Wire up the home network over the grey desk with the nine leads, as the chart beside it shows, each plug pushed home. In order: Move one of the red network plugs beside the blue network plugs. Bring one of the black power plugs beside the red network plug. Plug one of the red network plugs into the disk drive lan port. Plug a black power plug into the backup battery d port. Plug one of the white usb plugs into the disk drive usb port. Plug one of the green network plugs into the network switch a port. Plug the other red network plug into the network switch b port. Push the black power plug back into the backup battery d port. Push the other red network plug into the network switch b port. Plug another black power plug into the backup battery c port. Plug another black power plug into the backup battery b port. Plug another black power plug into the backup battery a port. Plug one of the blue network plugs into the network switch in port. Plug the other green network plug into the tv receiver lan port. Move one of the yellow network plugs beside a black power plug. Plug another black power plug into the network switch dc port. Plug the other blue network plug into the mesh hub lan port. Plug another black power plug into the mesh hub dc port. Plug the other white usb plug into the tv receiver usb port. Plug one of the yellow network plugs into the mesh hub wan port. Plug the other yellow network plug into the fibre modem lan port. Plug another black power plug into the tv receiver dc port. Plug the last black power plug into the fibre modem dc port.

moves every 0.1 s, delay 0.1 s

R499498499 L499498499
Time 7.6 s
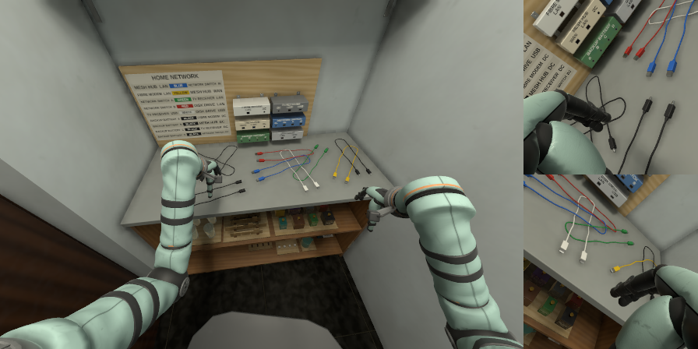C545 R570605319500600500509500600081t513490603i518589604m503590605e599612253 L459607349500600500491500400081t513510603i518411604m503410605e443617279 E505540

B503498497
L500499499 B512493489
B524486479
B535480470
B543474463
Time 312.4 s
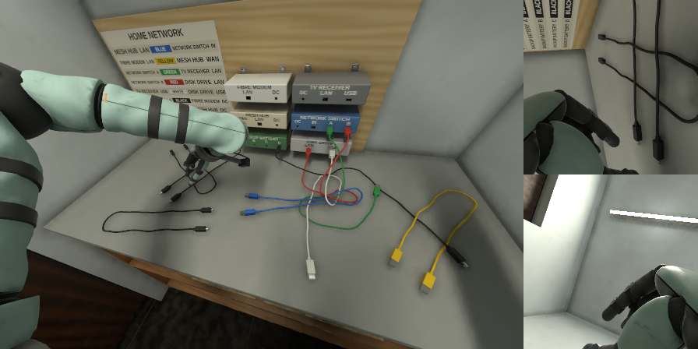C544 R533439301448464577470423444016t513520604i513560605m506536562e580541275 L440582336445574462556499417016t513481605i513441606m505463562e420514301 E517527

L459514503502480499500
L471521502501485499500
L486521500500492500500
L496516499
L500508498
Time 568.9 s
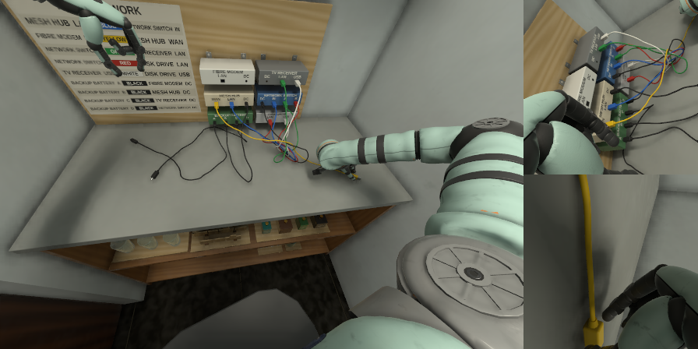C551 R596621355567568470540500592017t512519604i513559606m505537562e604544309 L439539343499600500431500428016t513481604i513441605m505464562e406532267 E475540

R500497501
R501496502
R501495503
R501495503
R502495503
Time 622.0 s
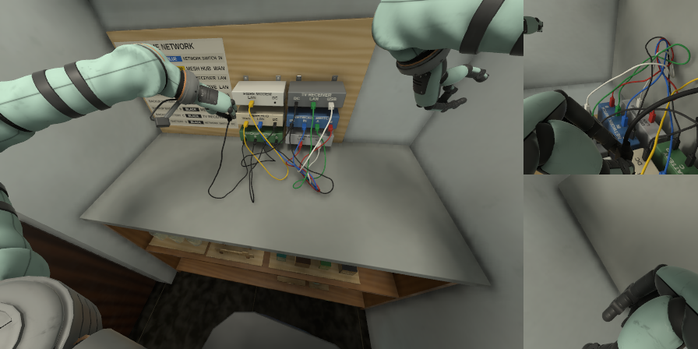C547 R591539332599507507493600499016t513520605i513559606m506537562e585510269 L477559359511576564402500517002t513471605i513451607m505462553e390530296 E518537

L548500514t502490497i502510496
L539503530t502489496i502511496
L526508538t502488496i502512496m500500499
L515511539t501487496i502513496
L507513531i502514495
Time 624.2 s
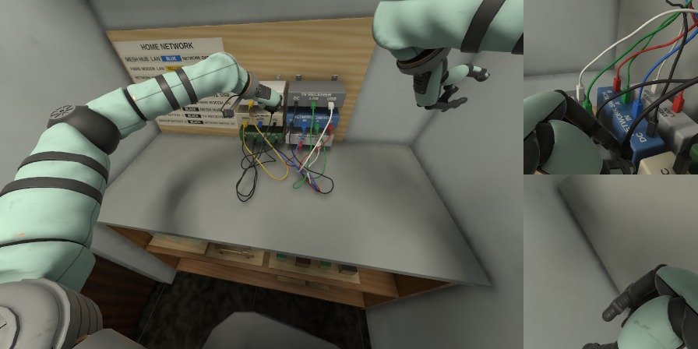C548 R590539332599507508493600499016t513520605i513559606m506537562e584509269 L504569383512576564402500518002t513471605i513451606m505462555e418540317 E518537

L502496509496501501500
L502496510495501501500
L502497508496501501500t501491497i502509497
L502498505t501490497i502510497
L501498504t500491497i501509497m500500499
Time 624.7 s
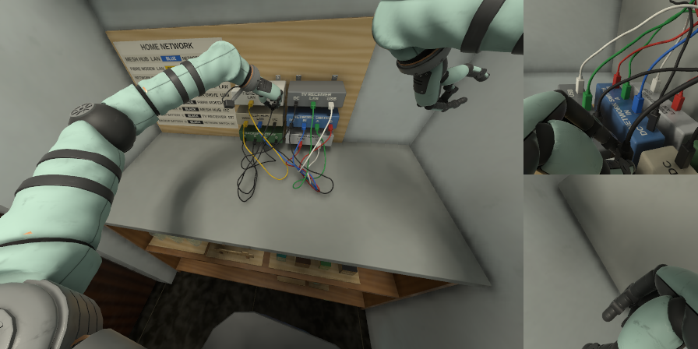C548 R590539332599507508493600499016t513520605i513559606m506537562e584509268 L504569388512581558402500520002t513471604i514451606m505462555e425541319 E518537

L501498502501500500500t500493498i500507498
L501498501m500500501
L500498501t501493498
L500498501i501508498
L501499502
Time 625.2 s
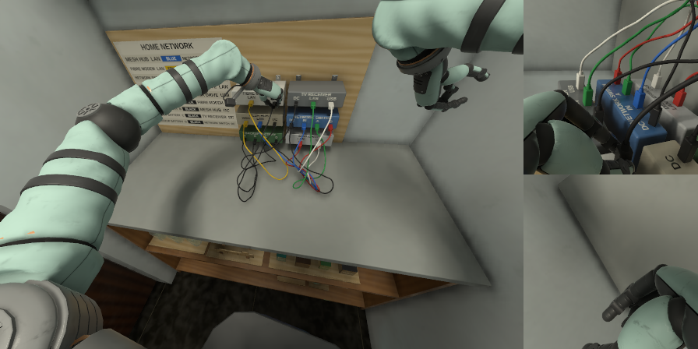C548 R590539332599507508493600499016t513520605i513559606m506537562e584509269 L505568390512580558402500520002t513471604i513451607m505462556e427542319 E518537

L501499501503500499500
L500499499507500499500t500492498i501510497
L499500499509500498500t500490497i502511496m500500499
L499500499510500498500t500489497i502512496m500500498
L500499499508500499500t500488496i502512496
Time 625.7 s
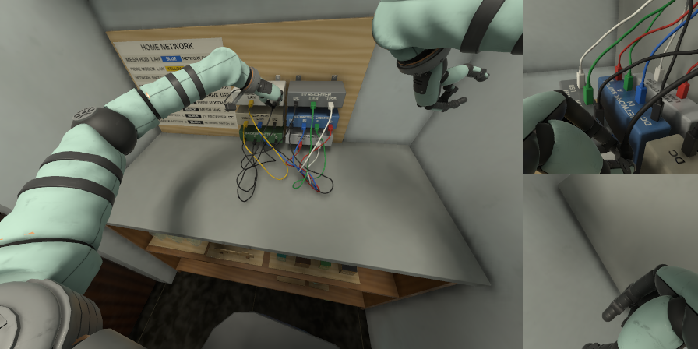C547 R590539332599507508493600499016t513520605i513559606m506537562e584509269 L505569391514574566402500521002t514471605i513452606m505462555e424543319 E518537

L500498499504500499500t500487496i502513495m500500498
hold
hold
L500499501t501485495i503515495
L500499502t502478491i504522490
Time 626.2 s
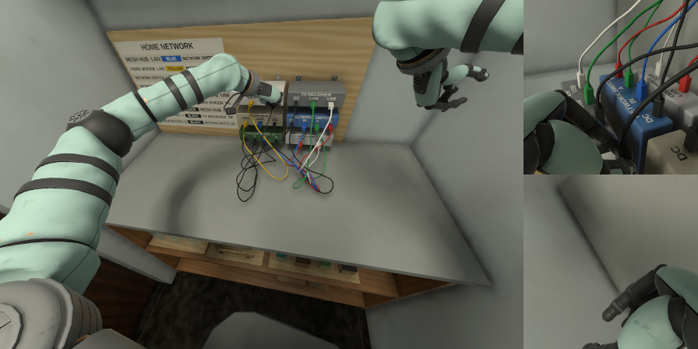C548 R590539332599507508493600499016t513520605i513559606m506537562e584509269 L505569391515570570402500521002t513471605i513452606m505462553e422544318 E518537

L500499503t502477490i504523489
L501499504
L501499504t501478491i503523489
L500499504
L500499504
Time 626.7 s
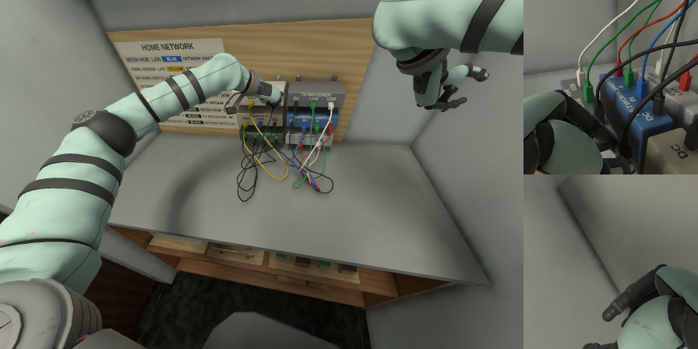C547 R590539332599507508493600500016t513520605i513559606m506537562e584510269 L505569392515570570402500521000t514470604i514452606m505462553e423544319 E518537

hold
hold
L500500504t501476490i504525488
L500500505t501476489i504526487
L501499506
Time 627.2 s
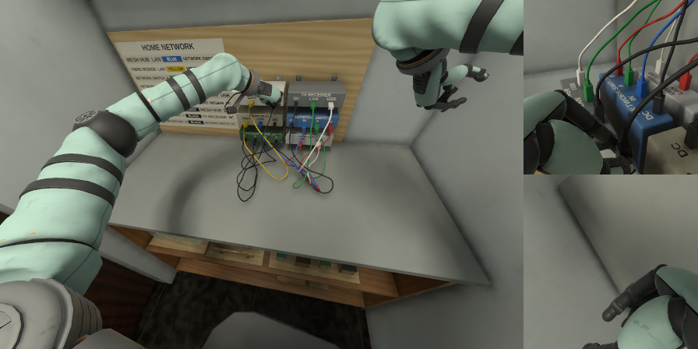C547 R590539332599507508493600500016t513520605i513559606m506537562e584510270 L505569393515570570402500521000t515470604i514452606m505462553e424544320 E518537

L501500507
L500500507
L500500505
L500500505
hold
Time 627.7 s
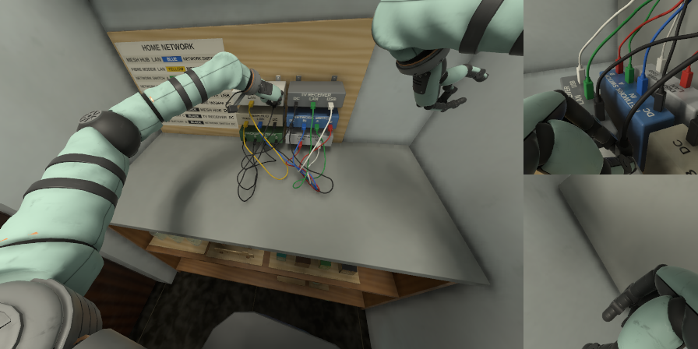C547 R590539332599507508493600500016t513520605i513559606m506537562e584510270 L506569394515570570402500521000t516470604i513452606m505462553e425545320 E518537

hold
L500500502t498476489
L499499499
L499499497
L500498496e498496499
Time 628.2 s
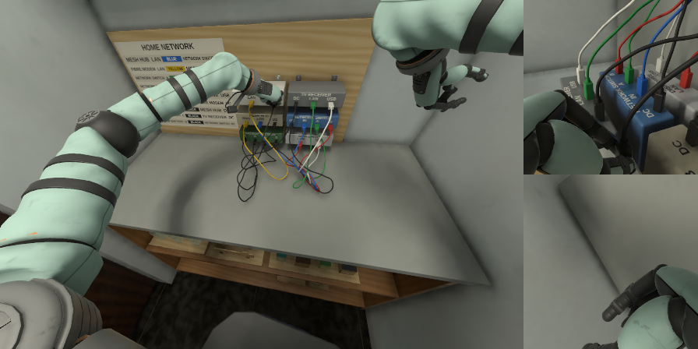C547 R590539332599507508493600499016t513520605i513559606m506537562e584510269 L505569393515570570402500521000t514470604i513452606m505462553e424545319 E518537

L500497496
Lt500479491i504524489
Lt499486495i503517494m500500499
Lt499489496i502514495
Lt499486495i502517493
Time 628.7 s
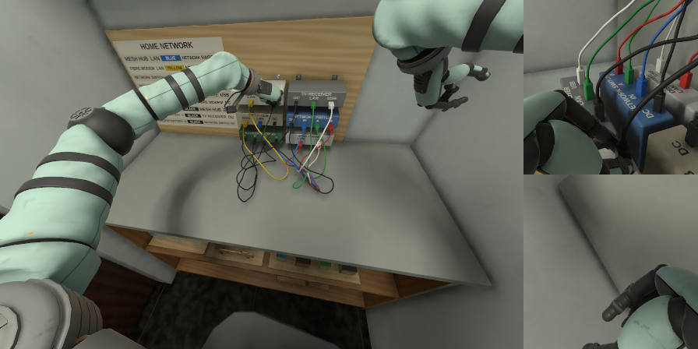C548 R590539332599507508493600499016t513520605i513559606m506537562e584509268 L505568392515570570402500521001t513470604i514451607m505462553e423543318 E518537

Lt500488496i502514495
Lt500496499i501505499
Lt501500500i500499500
L500498497t500501500i500499500
Lt500501500i500498500
Lt500502500i500498500
Lt500505499i500493499m500500502
Lt500510500i500490499m500500503
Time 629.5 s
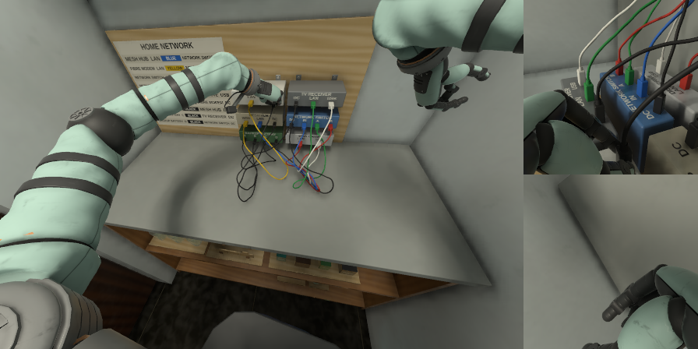C548 R590539332599507508493600499016t513520605i513559606m506537562e584509268 L505568392515570570402500521005t513473605i513449607m505462552e423543318 E518537

Lt500507500i500493499m500501507
Lm500500505
Lm500500505
Lm500500504
L500497498m500500502
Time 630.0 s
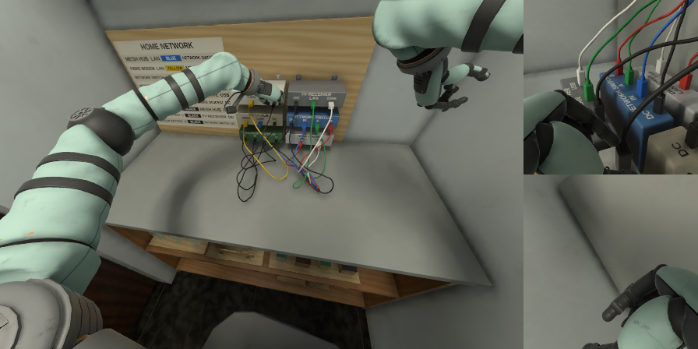C548 R590539332599507508493600499016t513520605i513559606m506537562e584509268 L505568392515570570402500521017t512481604i513440605m505463559e423543318 E518537

L499491496m500500502
L498484491
L497479482
L496476475
L497479476
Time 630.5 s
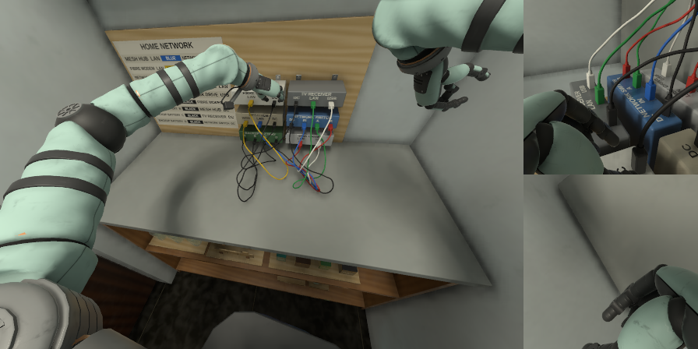C548 R590539332599507507493600499016t513520605i513559606m506537562e584509268 L504563388515570570402500521017t512481604i513440605m505463562e420539317 E518537

L498485483
L499492491
hold
hold
hold
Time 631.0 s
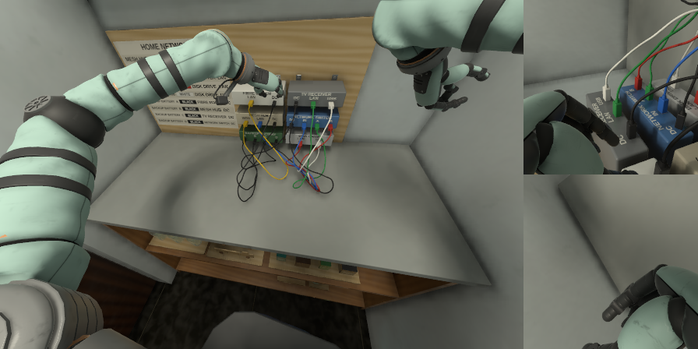C548 R590539332599507507493600499016t513520605i513559606m506537562e584509269 L503557381514570570402500521017t512481604i513440605m505463562e416536315 E518537

R495499499501502504500t499497500i500502500 L498497492498495500500t500503500i499497500
R490499501503505508500t499492500i500508500 L496495485496490500500t500508500i499492500
R484500503505508513500t500487500i500513500 L493492479495486501500t501513500i500487500
R479501504506510517500t500483500i500516500 L492492475493483501500t500517500i500484500
R478501505507510517500t500482500i500517500 L492492475493482500500t500518500i500483500
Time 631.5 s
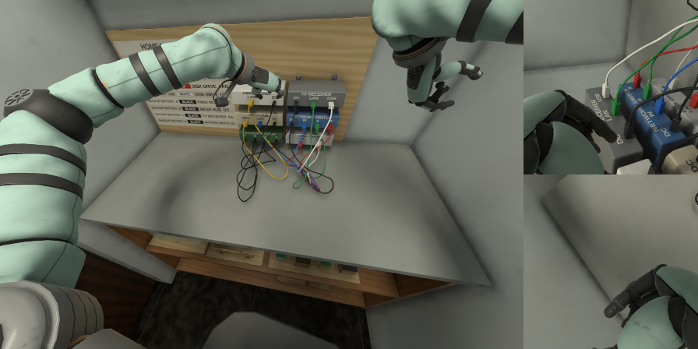C548 R586540333598519501481598504026t513513605i513567606m506537562e581509270 L501556375505573568400500507028t513488605i512433606m505463562e413531313 E518537

R480501505508509516500t500482498i500517498 L492492475493481499500t500517498i500484498
R481501504508508516500t500488498 L492492475492481499500t500511498
R481501503509507515500 L492491476492482499500
R482501503509507514500 L492491476493482498500
R482501503509507514500 L492492476494482498500e501484494
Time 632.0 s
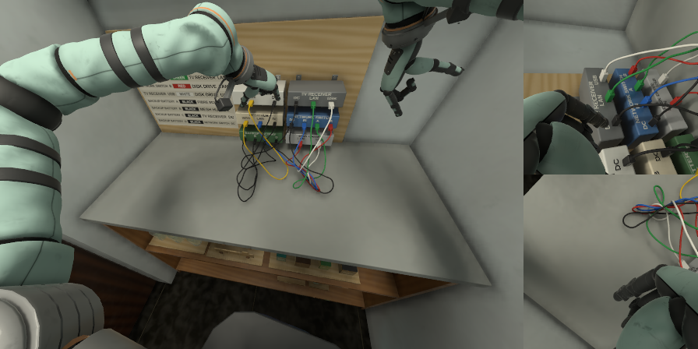C548 R573542336586549489454586524059t513491603i513589604m506537562e577509272 L495552362484582555404500472059t513510603i512413605m505463562e411522309 E518537

R482501503510507513500 L494494481495486498500
R482502502511506513500 L496495487496490499500
R482503503511506513500 L498497493
R483502503511506512500 L500498497499499500500
R482502503512505511500
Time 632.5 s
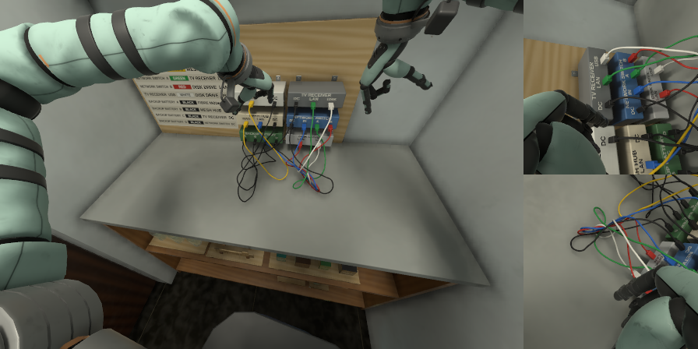C547 R562545339570571491439565546061t513490603i513589604m506537562e580510271 L492550354475586544413500451060t512510603i513413604m505463562e411517307 E518537

R482501502512505511500
R481502501512505511500
R482502502513504510500
R482502503513504509500
R482503502513504508500
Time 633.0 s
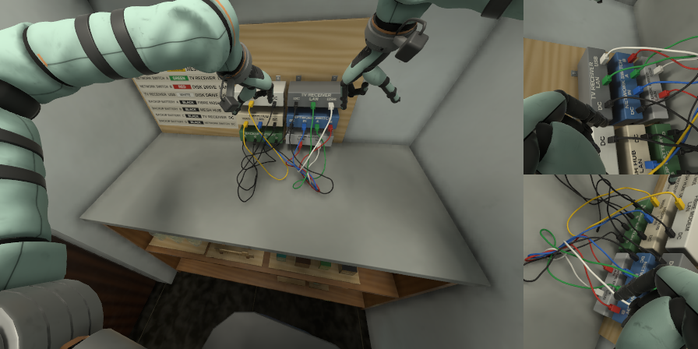C547 R551547342554584503434540564061t513490603i513589604m506537562e586511269 L492550353475587543413500451060t512510603i513413604m505463562e410517306 E518537

R481503502513503508500
R481503502514503508500
R482503502514503507500
R483503501513502505500
R486502501510501504500
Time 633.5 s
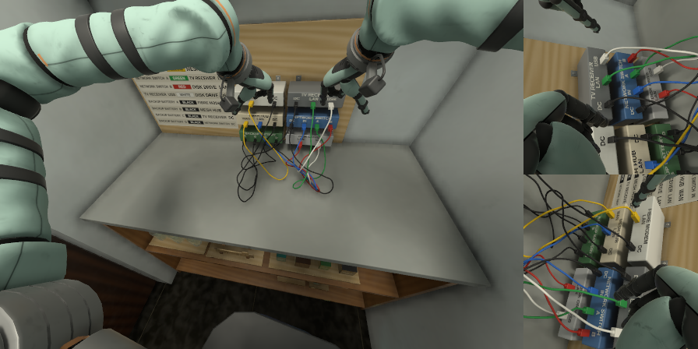C547 R540549344542588522435512575061t513490603i513589604m506537562e590513267 L492550354475587543413500451060t512510603i513413604m505463562e410517306 E518537

R490501500507501503500
R495500499
R499499499501500501500
hold
hold
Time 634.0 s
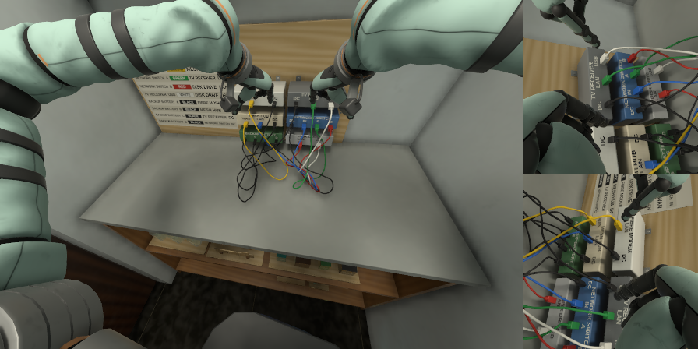C547 R535550346538587532436500577061t513490603i513589604m506537562e591513268 L492550354475587543413500451060t512510603i513413604m505463562e411517306 E518537

hold
hold
R502498498
R503498498
R502499498
hold
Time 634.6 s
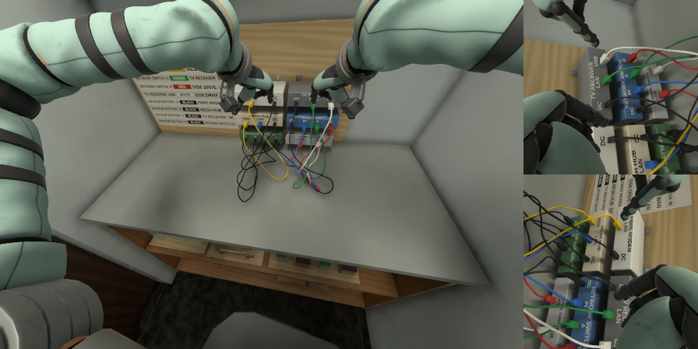C547 R536550345538587532436500577061t513490603i513589604m506537562e591514267 L492550354475587543413500451060t512510603i513413604m505463562e411517306 E518537

hold
hold
hold
hold
hold
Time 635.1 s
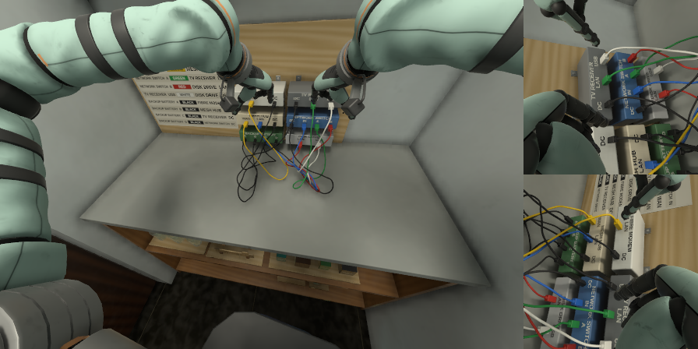C547 R536550345538587532436500577061t513490603i513589604m506537562e591514267 L492550354475587543413500451060t512510603i513413604m505463562e411517306 E518537

hold
hold
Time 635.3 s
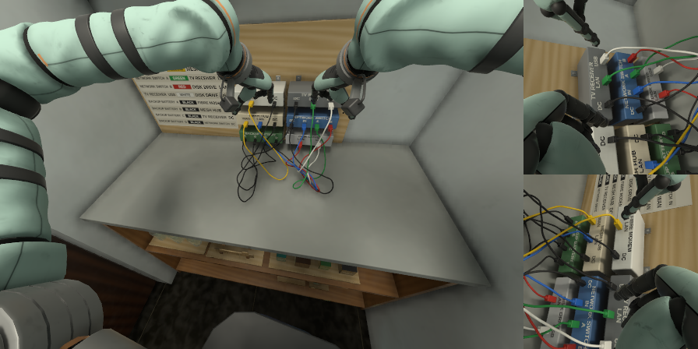C547 R536550345538587532436500577061t513490603i513589604m506537562e591514267 L492550354475587543413500451060t512510603i513413604m505463562e411517306 E518537

hold
hold
hold
hold
hold
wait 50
done
